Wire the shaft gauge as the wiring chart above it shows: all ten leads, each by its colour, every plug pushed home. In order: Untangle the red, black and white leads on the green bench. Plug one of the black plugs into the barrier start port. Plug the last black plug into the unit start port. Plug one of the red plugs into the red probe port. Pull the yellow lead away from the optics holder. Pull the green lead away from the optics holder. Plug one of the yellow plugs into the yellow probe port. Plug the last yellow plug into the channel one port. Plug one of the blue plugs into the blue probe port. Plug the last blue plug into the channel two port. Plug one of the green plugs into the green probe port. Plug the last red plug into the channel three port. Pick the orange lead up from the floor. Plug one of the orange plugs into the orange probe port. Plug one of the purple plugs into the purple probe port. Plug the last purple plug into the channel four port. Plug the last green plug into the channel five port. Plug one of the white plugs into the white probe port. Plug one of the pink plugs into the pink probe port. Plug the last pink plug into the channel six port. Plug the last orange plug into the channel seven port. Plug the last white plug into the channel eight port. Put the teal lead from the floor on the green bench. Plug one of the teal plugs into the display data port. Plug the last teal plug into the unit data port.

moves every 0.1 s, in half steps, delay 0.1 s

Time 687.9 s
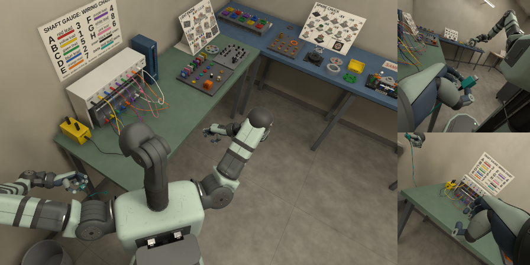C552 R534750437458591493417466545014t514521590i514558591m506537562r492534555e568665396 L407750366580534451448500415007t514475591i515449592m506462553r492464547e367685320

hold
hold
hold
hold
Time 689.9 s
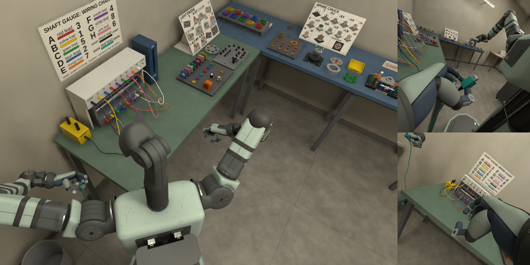C552 R534750437458591493417466545014t514521590i514558591m506537562r492534555e568665396 L407750366580534451448500415007t514475591i515449592m506462553r492464547e367685320

hold
hold
hold
hold
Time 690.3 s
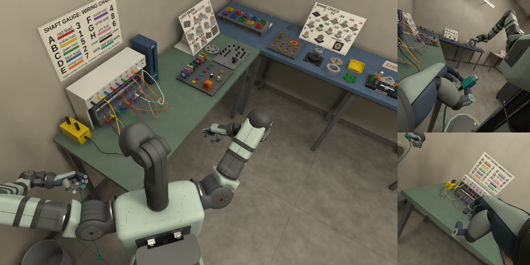C552 R534750437458591493417466545014t514521590i514558591m506537562r492534555e568665396 L407750366580534451448500415007t514475591i515449592m506462553r492464547e367685320

hold
hold
hold
hold
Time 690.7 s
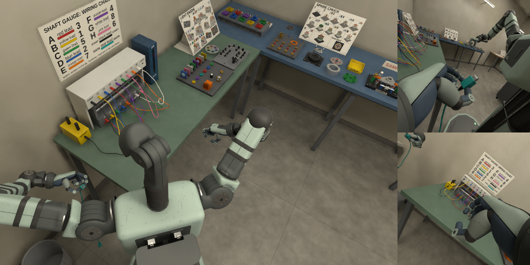C552 R534750437458591493417466545014t514521590i514558591m506537562r492534555e568665396 L407750366580534451448500415007t514475591i515449592m506462553r492464547e367685320

hold
hold
hold
hold
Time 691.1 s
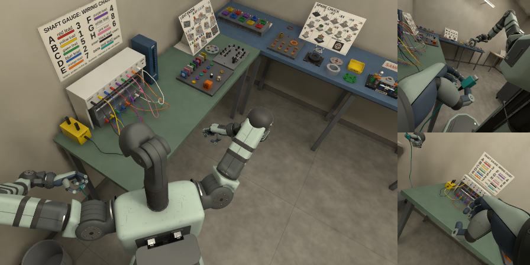C552 R534750437458591493417466545014t514521590i514558591m506537562r492534555e568665396 L407750366580534451448500415007t514475591i515449592m506462553r492464547e367685320

hold
hold
hold
hold
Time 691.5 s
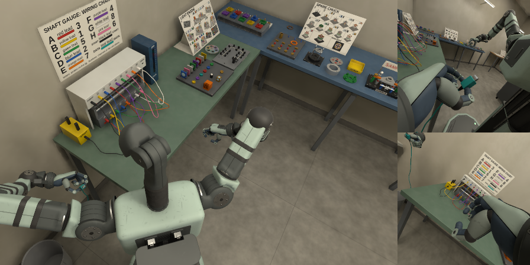C552 R534750437458591493417466545014t514521590i514558591m506537562r492534555e568665396 L407750366580534451448500415007t514475591i515449592m506462553r492464547e367685320

hold
hold
hold
hold
